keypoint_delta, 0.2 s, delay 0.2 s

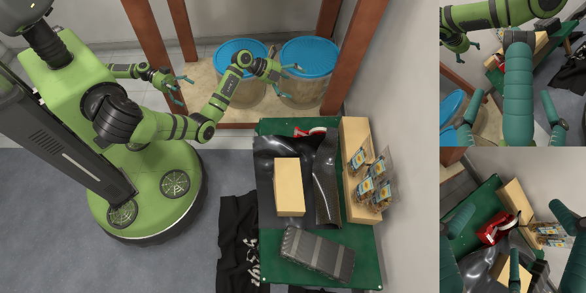R 200 715 691, 85 53 -5, 53 -85 -3, 102. L -229 727 697, 80 3 -60, -60 7 -79, 102. Camera 984, -10 85 51, 99 12 0

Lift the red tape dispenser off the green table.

R500545500498505500502497500 L500545500
